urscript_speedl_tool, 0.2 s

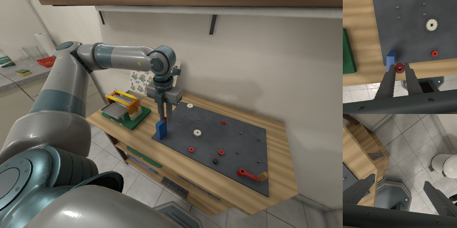R 559 362 9, -1 100 0, 29 0 -96, 128. L -27 383 361, 0 100 0, 89 0 -46, 23. Base. Head 29 44. Camera 546, 0 70 72, 100 0 0

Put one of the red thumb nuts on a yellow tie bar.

speedl(in_tool([-0.002, -0.001, -0.001, 0.00, 0.00, 0.00]), a=5) # right
rq_move(0) # right
speedl(in_tool([0.048, -0.266, -0.051, 0.00, -0.01, -1.38]), a=5) # left
rq_move(229) # left
set_base([0.000, 0.000, 0.00])
set_head([0.00, 0.00])
